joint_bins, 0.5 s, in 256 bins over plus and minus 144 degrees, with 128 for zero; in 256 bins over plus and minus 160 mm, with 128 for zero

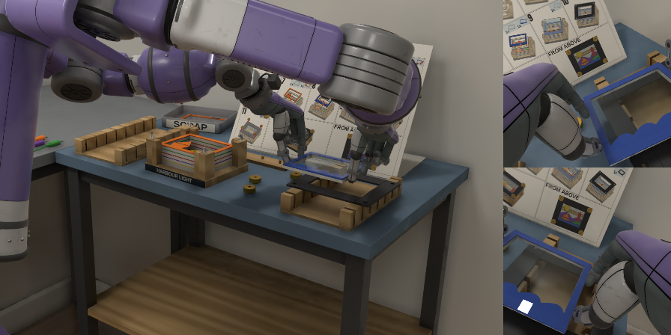R joints 83 62 -80 91 64 -35 40, 566 -282 72, 1 25 -97, 100 1 1, 18, tips 14 24 124, 14 70 125, 6 43 74, -10 40 66. L joints 74 2 -66 75 19 -67 68, 568 -139 73, 1 -26 -97, -100 4 -2, 18, tips 14 -24 125, 14 -70 125, 6 -44 74, -10 -40 66. Torso joints 457. Base. Camera -525 -816 503, 77 55 -34, 59 -81 2

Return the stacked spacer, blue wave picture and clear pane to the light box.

129 123 130 139 115 117 145 48 128 128 128 128 128 128 128 128 128 128 128 128 128 142 131 144 135 124 126 48 129 129 128 128 128 129 128 128 128 128 128 128 128 128 128 128
